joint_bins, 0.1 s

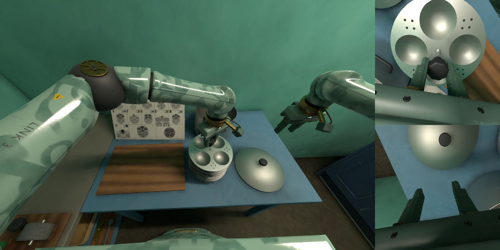R joints 71 73 -65 106 114 -107 61, 448 -408 241, 12 0 -99, -8 100 -1, 50. L joints 102 -10 -111 74 128 -84 136, 426 -106 202, 0 0 -100, -52 85 0, 30. Torso joints 388. Base. Head -2 47. Camera 129 -2 624, 68 -2 -73, -3 -100 0

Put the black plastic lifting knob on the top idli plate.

128 128 128 128 128 128 128 115 126 127 127 128 126 130 128 47 128 128 128 128 128 128
